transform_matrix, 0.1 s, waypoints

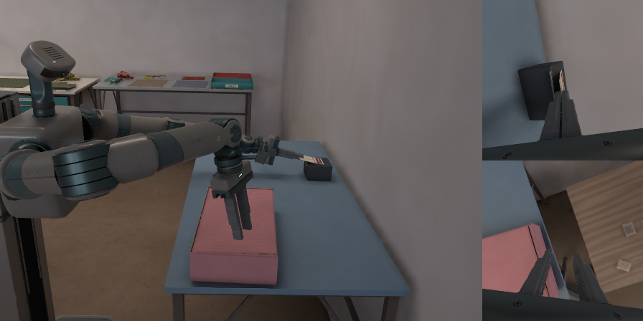R 650 -302 213, 20 -2 -98, -46 -88 -8, 39. L 936 595 96, 98 1 -22, 22 0 98, 0. Base. Camera 620 -1260 752, 2 94 -34, 100 -1 3
right matrix: 0.865 -0.461 0.199 0.650 -0.467 -0.884 -0.020 -0.302 0.185 -0.076 -0.980 0.213; gripper: 0.039
left matrix: -0.007 0.218 0.976 0.936 1.000 -0.001 0.007 0.595 0.002 0.976 -0.218 0.096; gripper: 0.000
base: 0.000 0.000 0.000

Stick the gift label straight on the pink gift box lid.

right matrix: 0.869 -0.454 0.198 0.650 -0.460 -0.888 -0.018 -0.301 0.184 -0.076 -0.980 0.213
left matrix: -0.007 0.221 0.975 0.935 1.000 0.003 0.006 0.595 -0.002 0.975 -0.221 0.096; gripper: 0.004
